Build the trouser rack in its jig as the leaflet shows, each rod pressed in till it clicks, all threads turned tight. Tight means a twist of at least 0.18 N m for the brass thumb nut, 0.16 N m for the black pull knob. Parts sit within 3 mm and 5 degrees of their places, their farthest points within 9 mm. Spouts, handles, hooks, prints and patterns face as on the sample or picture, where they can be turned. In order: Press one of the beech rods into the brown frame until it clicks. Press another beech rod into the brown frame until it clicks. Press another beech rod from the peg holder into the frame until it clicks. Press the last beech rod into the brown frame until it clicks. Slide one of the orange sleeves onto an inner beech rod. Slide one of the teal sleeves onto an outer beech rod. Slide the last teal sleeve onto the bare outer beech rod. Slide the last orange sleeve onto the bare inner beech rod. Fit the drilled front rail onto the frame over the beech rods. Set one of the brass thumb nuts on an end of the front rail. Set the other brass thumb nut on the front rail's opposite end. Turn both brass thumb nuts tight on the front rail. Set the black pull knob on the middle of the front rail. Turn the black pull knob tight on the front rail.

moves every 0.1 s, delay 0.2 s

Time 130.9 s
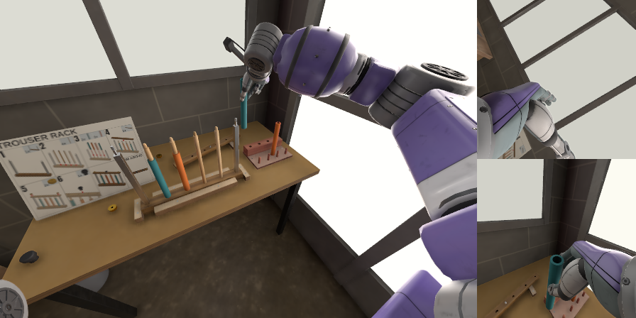C540 R501547394464588531545487588017t515530624i524563626m506561625r490543556e572524319 L396493311524491597597500476096t515512623i521394624m504394625r487393622e412573251 E473540

R468471467502483497500e494485499
R473475462502484497500e499488498
R479481461502486498500e501492498
R486492467501490499500e502494498
R491502476501492499500
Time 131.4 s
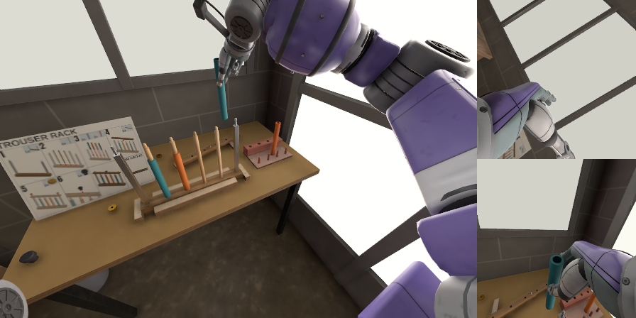C540 R483530377460589524515481597017t515530624i524563626m506561625r490543556e567517319 L396493311524491597597500476096t515512623i521394624m504394625r487393622e412573251 E473540

R495510486
R498513494500498500500
R499509498
hold
hold
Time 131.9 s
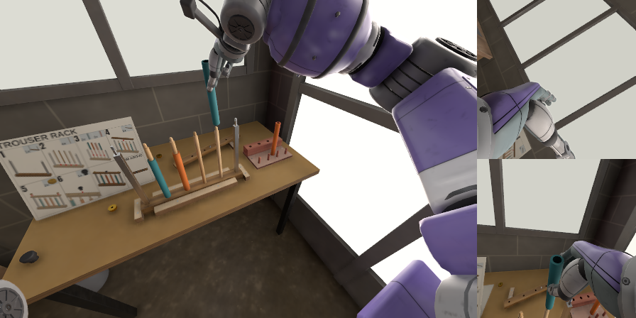C540 R479532368459589521505479598017t515530624i524563626m506561625r490543556e569518319 L396493311524491597597500476096t515512623i521394624m504394625r487393622e411573251 E473540

hold
hold
R500501501
R500504500501500501500
R501506500502499502500
R501506500
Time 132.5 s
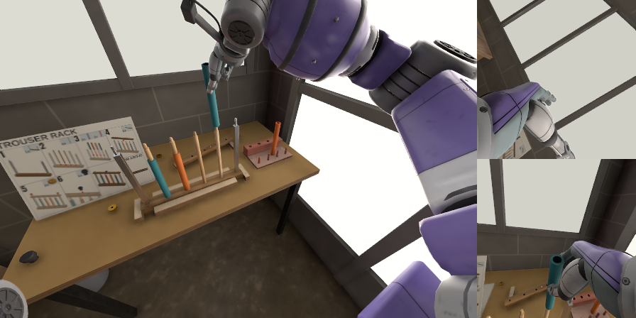C540 R479533368459589521505479598017t515530624i524563626m506561625r490543556e569518319 L396493311524491597597500476096t515512623i521394624m504394625r487393622e411573251 E473540

R501506500500500500500
R500505499
R499505498
R500505497
R500506497
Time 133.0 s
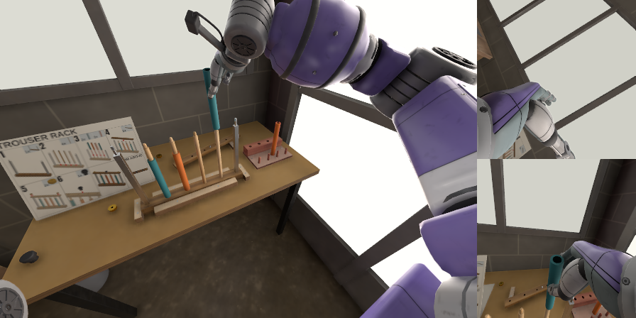C540 R479536367458588522505478597017t515530624i524563626m506561625r490543556e571520319 L396493311524491597597500476096t515512623i521394624m504394625r487393622e412573251 E473540

R500506499
R500505502499500500500
R500503504497500501500
R500502505496500501500
R500502505496500500500
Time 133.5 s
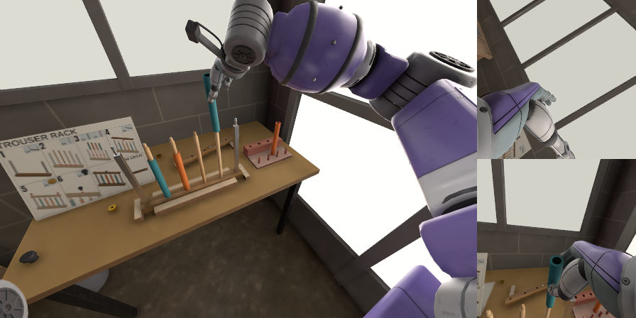C540 R479539367458588522505478598017t515530624i524563626m506561625r490543556e571521319 L396493311524491597597500476096t515512623i521394624m504394625r487393622e411573251 E473540

R501502506497500500500
R501502506497500500500
R501502506496500500500
R500503506496500500500
R500503506497500500500
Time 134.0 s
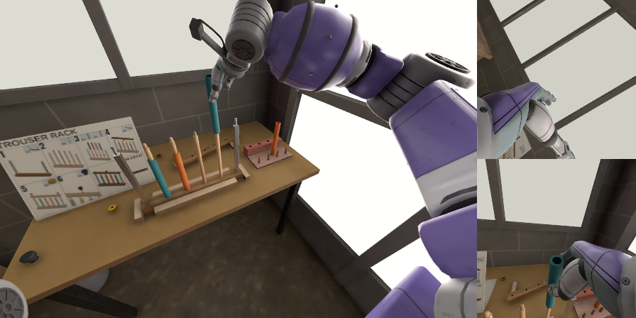C540 R479540370457589516505485599017t515530624i523563626m506561625r490543556e570522319 L396493311524491597597500476096t515512623i521394624m504394625r487393622e412573251 E473540

R500502504497500500500
R500501502
hold
hold
hold
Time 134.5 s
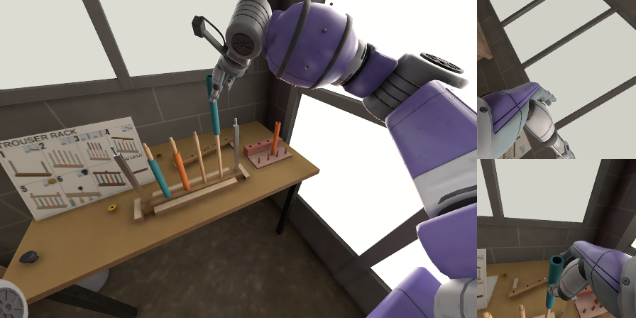C540 R479542372457590511505491599017t515530624i524563626m506561625r490543556e569522320 L396493311524491597597500476096t515512623i521394624m504394625r487393622e411573251 E473540

R500508505497501500500
R500517509494502501500
R500527508495507501500e496505502
R500533503498513500500
R500537498499517500500
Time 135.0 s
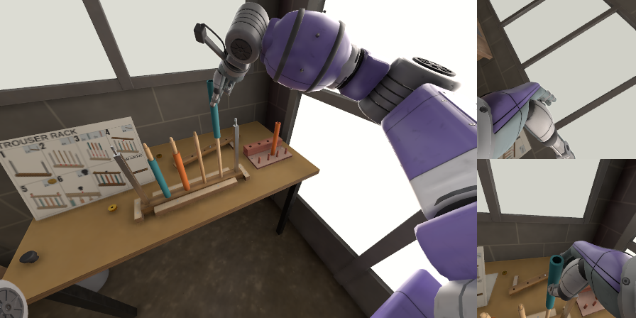C540 R479546374456590507507496600017t515530624i524563626m506561625r490543556e568523320 L396493311524491597597500476096t515512623i521394624m504394625r487393622e411573251 E473540

R500541498500519500500
R499545498500519500500
R499549499500517500500e484518505
R499553499500513500500e488519503
R500552499500508500500e490521502
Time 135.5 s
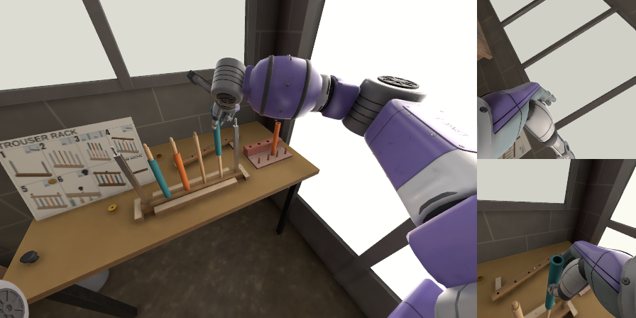C540 R479568374460590519538497593017t515530624i524563626m506561625r490543556e563530322 L396493311524491597597500476096t515512623i521394624m504394625r487393622e412573251 E473540

R500546499500504500500e495521500
R500539500e495517500
R499529500
R500521500
R501514500
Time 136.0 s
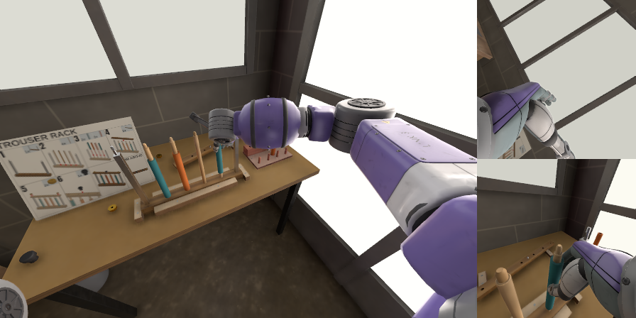C540 R479593374463590523547497588017t515530624i524563626m506561625r490543556e558541323 L396493311524491597597500476096t515512623i521394624m504394625r487393622e411573251 E473540

R500511500
R500507500
R500502500
hold
hold
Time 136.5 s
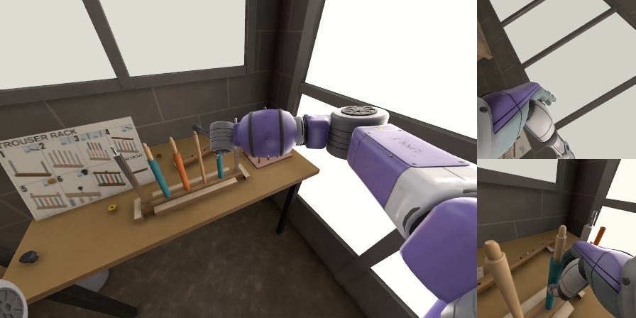C540 R479598374463590523547497588017t515530624i524563626m506561625r490543556e558543323 L396493311524491597597500476096t515512623i521394624m504394625r487393622e411573251 E473540

Rt501504499i500497499m500498499
Rt501500500i500499500m500499500
Rt500499500i500501500m500501500
Rt500499500i500502500m500502500
Rt500498500i500503500m500503500
Rt500497500i500503500m500503500
Rt500492500i500508500m500509500r500498503
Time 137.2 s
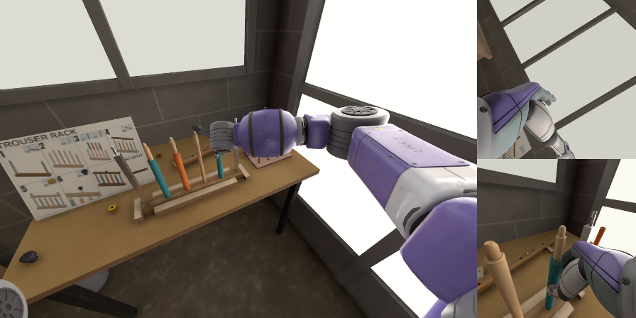C540 R479598374463590523547497588022t516528624i524565626m506563625r490543556e558543323 L396493311524491597597500476096t515512623i521394624m504394625r487393622e411573251 E473540

Ri500508500m500510500r500499505
Rr500499505
Rr500499505
Rr500499504
Rr500499504
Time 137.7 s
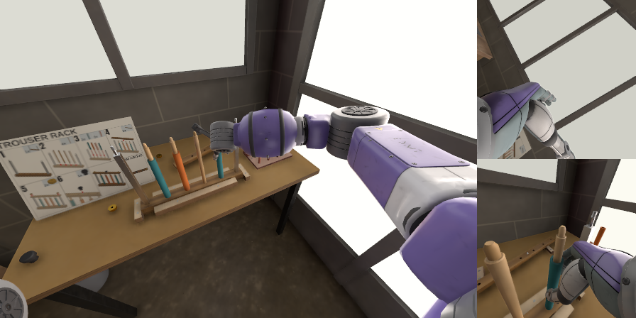C540 R479598374463590523547497588039t515520624i524574626m506574626r490542561e558543323 L396493311524491597597500476096t515512623i521394624m504394625r487393622e411573251 E473540

hold
hold
R503498498
R510494494
R517487489
R520480482
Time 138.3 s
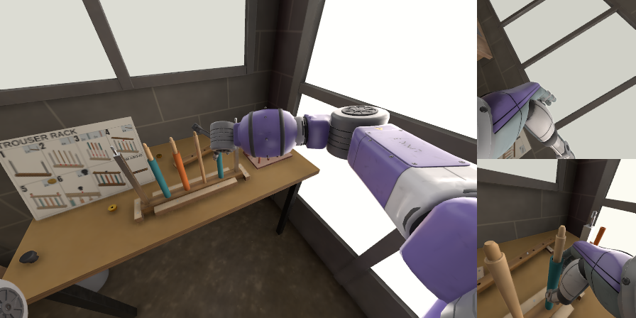C540 R480597374463590523547497588040t515520624i524574626m507574626r490541566e558543323 L396493311524491597597500476096t515512623i521394624m504394625r487393622e412573251 E473540

R521483472500500500500e525490494
R515497457e519497494
R518506460499499500500e521502492
R531503478499498500500e534499486
R543495504e544493481
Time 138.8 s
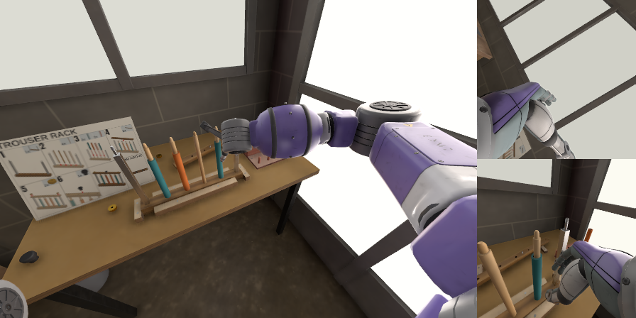C540 R488591362462590523546497589040t515520624i524574626m507574626r490541566e569540320 L396493311524491597597500476096t515512623i521394624m504394625r487393622e411573251 E473540

R545488524500499501500e541490479
R542485535500499501500e534490480
R539482540500499501500e527490482
R539483540e522492484
R539482540500499500500e517492487
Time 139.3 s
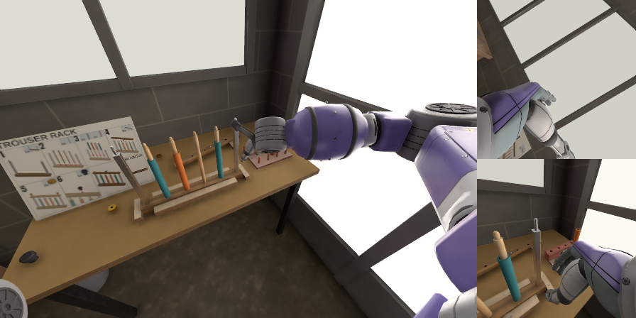C540 R507588364461589522544498590040t515520624i524574626m506574626r490541566e587537311 L396492311524491597597500476096t515512623i521394624m504394625r487393622e411573251 E473540

R540483541500499500500
R540482541
R539482540
R540483540500499501500
R539484540
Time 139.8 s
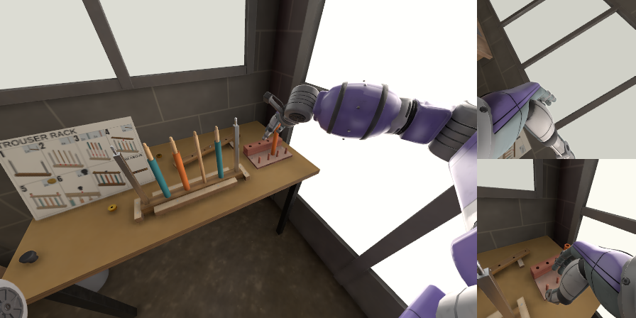C540 R528579385460589520543499590040t515520624i524574626m506574626r490541566e596534305 L396492311524491597597500476096t515512623i521394624m504394625r487393622e411573251 E473540

R540484541
R538490542501499500500e488496510
R536501543e481498515
R527518538500499500500
R515538528500499500500
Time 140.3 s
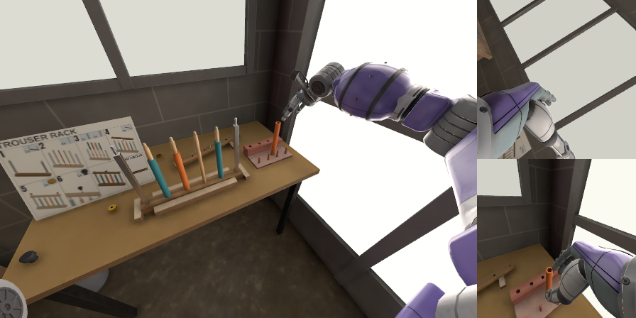C540 R548571406458589519541500591040t515520624i524574626m506574626r490541566e593532307 L396492311524491597597500476096t515512623i521394624m504394625r487393622e411573251 E473540

R504548518
R496548508501499500500
R492538502
R493527500500500500500
R495516500
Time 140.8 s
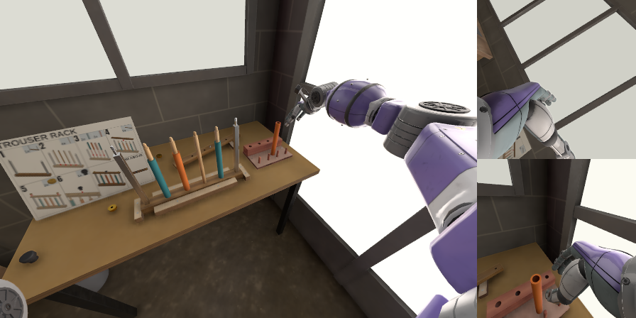C540 R555588419457588519539500592040t515520624i524574626m506574626r490541566e582539314 L396493311524491597597500476096t515512623i521394624m504394625r487393622e411573251 E473540

R498508500
hold
hold
hold
hold
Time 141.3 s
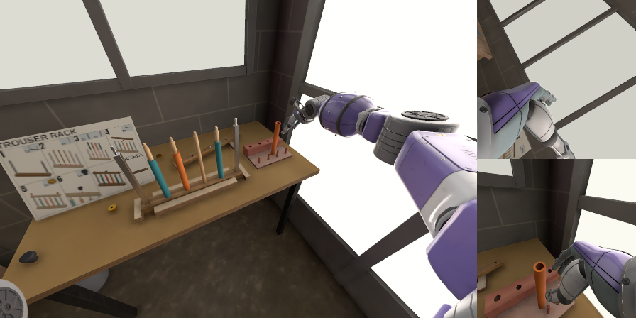C540 R553596419457588519539500592040t515520624i524574626m506574626r490541566e580542315 L396493311524491597597500476096t515512623i521394624m504394625r487393622e411573251 E473540

R494506502
R489513504t500503500i500496500m500497500
R486516505i500496499m500498499
R487514505t500508499i499495499m500496499r500500498
R489510505t499500500i500498500m500499500r500499500
R491506504t500503499i500497500m500498500r500500499
Rt500499500i500501500r500500501
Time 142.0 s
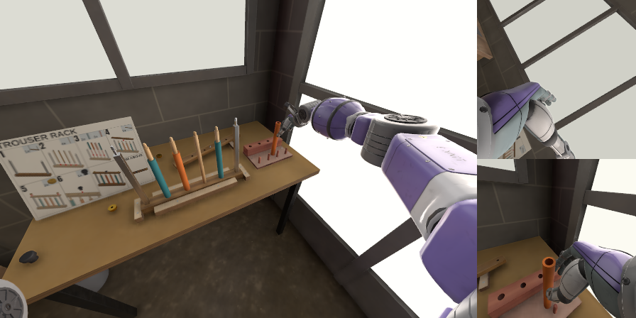C540 R548602421457588518539500592033t516523624i524570625m506572625r490541566e575545317 L396493311524491597597500476096t515512623i521394624m504394625r487393622e411573251 E473540

Ri500501500m500499500
R500501500
R500501500t500501500i500498500m500498500
Rt500504500i500495500m500496500
Rm500496500
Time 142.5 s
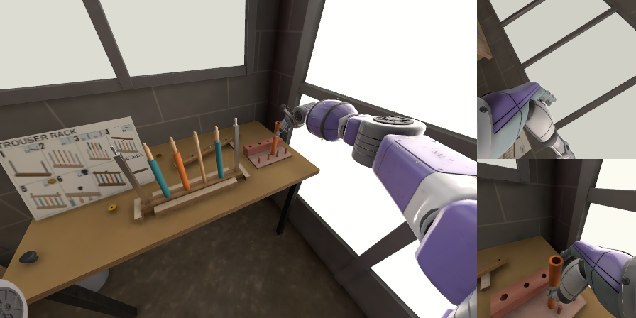C540 R546603422457588519539500592030t515524624i524570625m506570625r490540566e572546318 L396493311524491597597500476096t515512623i521394624m504394625r487393622e411573251 E473540

Ri500495500m500496500
Rt500503500i500495500m500496500
Ri500495500m500496500
Rt500498500i500499500m500496500
Rm500495500
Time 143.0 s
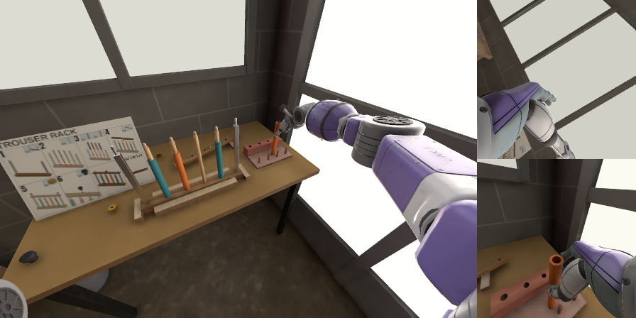C540 R546603422457588519539500592021t515528624i524563626m506564625r490540566e572546318 L396493311524491597597500476096t515512623i521394624m504394625r487393622e411573251 E473540

Rt500504499i500497499m500500499
Rt500510498i499495499m500500499r500500498
Rt500508499i500497499r500500497
Rt501505499r500500497
Rt501505499i499496499m500498499r500500497
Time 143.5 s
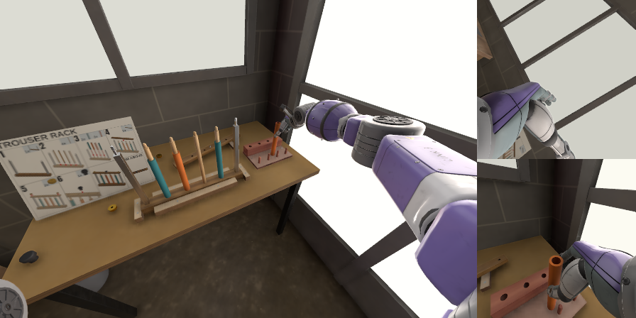C540 R546603422457588519539500592018t515529624i524561626m507562625r490540565e572546318 L396493311524491597597500476096t515512623i521394624m504394625r487393622e411573251 E473540

Rr500500497
Rr500500497
R500498500t501506499i499495499r500501498
R500491500r500501498
R500482500
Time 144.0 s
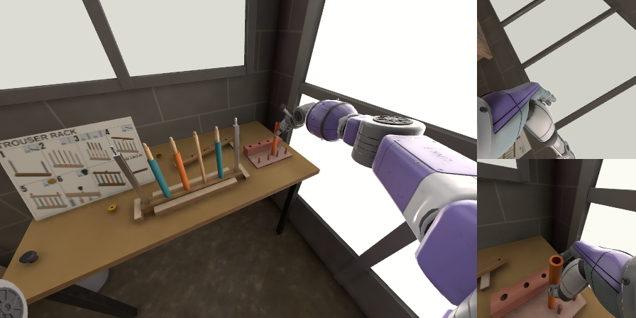C540 R546603422457588519539500592018t515529624i524561626m507562625r490541560e572546318 L396493311524491597597500476096t515512623i521394624m504394625r487393622e411573251 E473540

R499470499r500501498e509482499
R496461496500499500500t502507498
R486460485501498499500t502508498m500497499
R474464474502497499500i499495498r500501499
R466467468502496499500
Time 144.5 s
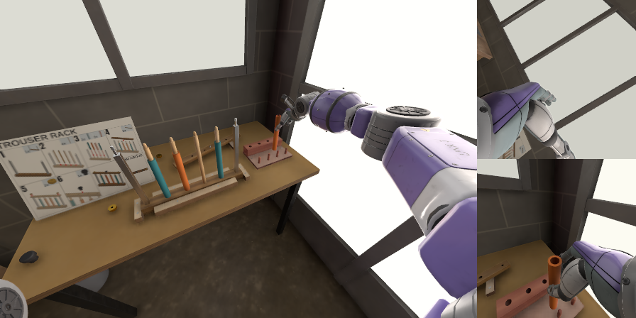C540 R545590421457588518538499592018t515529624i524561626m507562625r490542557e578538317 L396493311524491597597500476096t515512623i521394624m504394625r487393622e412573251 E473540

R464469468502495499500
R461468471502495499500
R459467473502495499500e501488500
R457468476502495499500e495487503
R456469478502495499500e491489505
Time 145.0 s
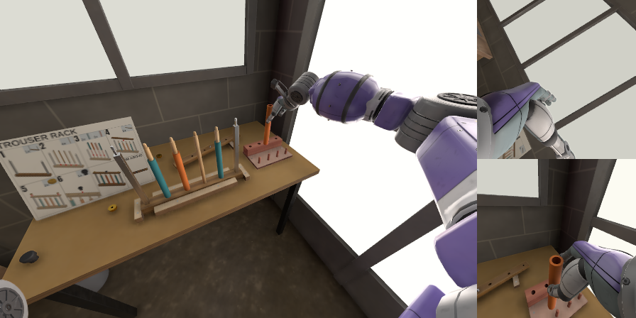C540 R527573406458588520532494595018t515529624i523561625m507562625r490543557e585532313 L396493311524491597597500476096t515512623i521394624m504394625r487393622e411573251 E473540

R455468482502495499500e486489507
R455470485502495499500e480487510
R452466486503495499500
R454470486502495499500
R454469483502495499500
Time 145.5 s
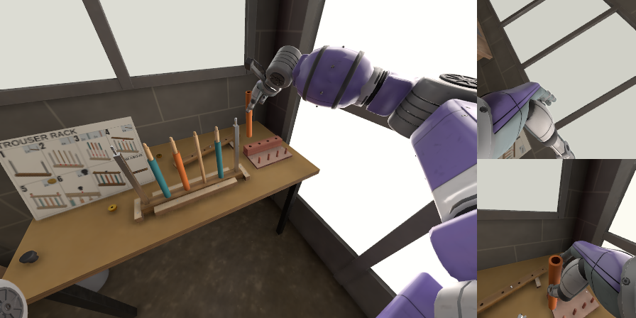C540 R504557396458588520523490597018t515529624i523561625m507562625r490543557e577526317 L396493311524491597597500476096t515512623i521394624m504394625r487393622e412573251 E473540

R456470480502495499500
R458470475503495499500e476484507
R460471470503495499500e477483504
R464473465503496499500e481484502
R466475461502496499500e481484501
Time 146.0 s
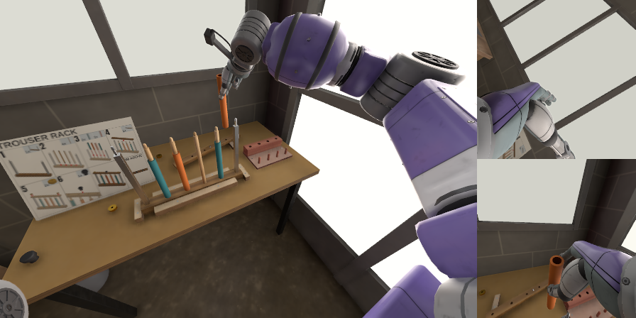C540 R481541385458588520515485598018t515529624i523561625m507562625r490543557e564518321 L396493311524491597597500476096t515512623i521394624m504394625r487393622e412573251 E473540

R471477460502495499500e483484500
R474481460502495499500e485485499
R480490465502497499500e488489499
R486499473501498499500
R492508485
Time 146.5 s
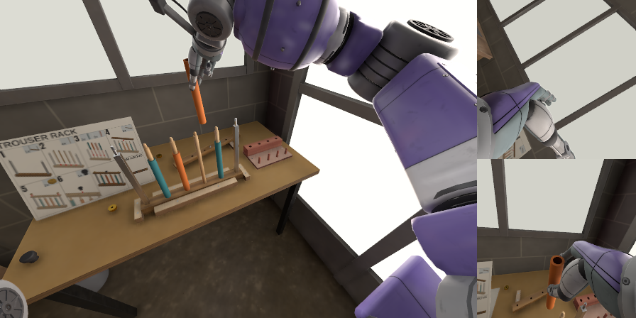C540 R465529365458588521507480598018t515529624i523561625m507562625r490543557e556510321 L396493311524491597597500476096t515512623i521394624m504394625r487393622e411573251 E473540

R496513494500499500500
R499510499
hold
Rt500508498i500494498m499498500r500500499
hold
